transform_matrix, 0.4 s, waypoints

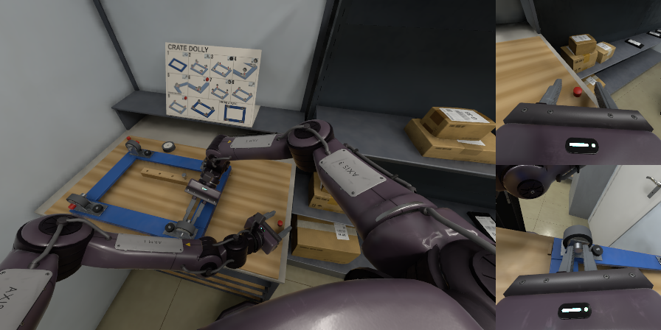R 453 56 81, -60 66 -46, 52 75 41, 16. L 360 -229 41, 31 -86 -41, -94 -34 0, 64. Base. Camera 132 -28 641, 63 -23 -74, -34 -94 0
right matrix: -0.611 0.517 -0.600 0.453 -0.008 0.753 0.658 0.056 0.792 0.406 -0.456 0.081; gripper: 0.016
left matrix: 0.142 -0.939 0.313 0.360 -0.383 -0.344 -0.858 -0.229 0.913 0.002 -0.408 0.041; gripper: 0.064
base: 0.000 0.000 0.000

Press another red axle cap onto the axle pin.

right matrix: -0.609 0.517 -0.602 0.452 -0.009 0.754 0.657 0.057 0.793 0.406 -0.455 0.081; gripper: 0.000
left matrix: 0.142 -0.939 0.314 0.361 -0.380 -0.344 -0.858 -0.229 0.914 0.002 -0.406 0.029; gripper: 0.036
